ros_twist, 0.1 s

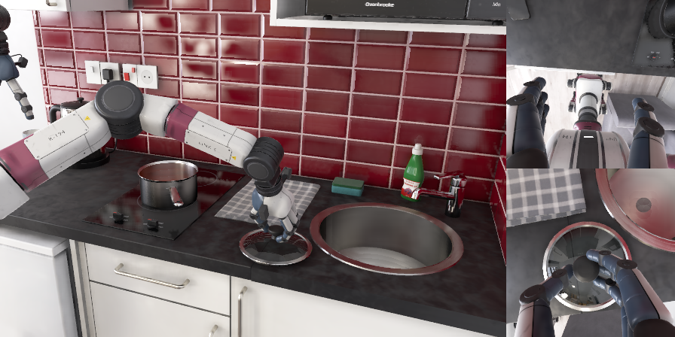R 530 -724 57, 42 -4 -91, -8 -100 1, 34, tips 0 -33 145, 23 3 146, 0 19 145, -23 10 144. L 460 11 295, 0 0 -100, 0 -100 0, 126, tips 0 76 145, 23 -74 147, 0 -74 147, -23 -74 147. Camera -440 -1010 587, 88 32 -35, 35 -94 2

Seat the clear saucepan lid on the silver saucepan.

right_twist: {linear: {x: -0.002, y: -0.001, z: 0.063}, angular: {x: 0.00, y: 0.00, z: 0.00}}
right_gripper: {position: 0.019}
right_thumb: {thumb_x: 0.000, thumb_y: 0.000, thumb_z: 0.000}
right_index: {index_x: 0.000, index_y: -0.023, index_z: -0.007}
right_middle: {middle_x: 0.000, middle_y: -0.023, middle_z: -0.007}
right_ring: {ring_x: 0.000, ring_y: -0.014, ring_z: 0.009}
left_twist: {linear: {x: 0.000, y: 0.000, z: 0.000}, angular: {x: 0.00, y: 0.00, z: 0.00}}
left_gripper: {position: 0.126}
left_thumb: {thumb_x: 0.000, thumb_y: 0.000, thumb_z: 0.000}
left_index: {index_x: 0.000, index_y: 0.000, index_z: 0.000}
left_middle: {middle_x: 0.000, middle_y: 0.000, middle_z: 0.000}
left_ring: {ring_x: 0.000, ring_y: 0.000, ring_z: 0.000}
